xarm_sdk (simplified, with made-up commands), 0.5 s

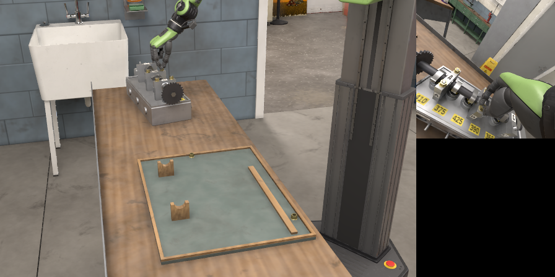R 368 -622 1021, -1 -2 -100, 89 -45 0, 0, tips 7 41 124, 23 54 125, 7 45 70, -11 42 62. Base. Camera 1548 728 1562, -66 -62 -43, -68 73 -1
arm.set_servo_cartesian([368.0, -622.4, 1020.9, -180.0, 1.6, 63.4])
arm.set_gripper_position(0)
arm.move_thumb(6.5, 40.5, 124.3)
arm.move_index(23.4, 54.2, 125.1)
arm.move_middle(6.6, 44.7, 69.7)
arm.move_ring(-10.7, 42.2, 62.0)
base.move(0.0, 0.0, 0.0)

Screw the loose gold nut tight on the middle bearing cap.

arm.set_servo_cartesian([367.9, -621.4, 1021.7, -180.0, 1.6, 63.4])
arm.move_thumb(16.7, 44.2, 122.1)
arm.move_index(18.4, 50.6, 122.8)
arm.move_middle(6.5, 44.6, 69.2)
arm.move_ring(-10.7, 42.2, 61.6)
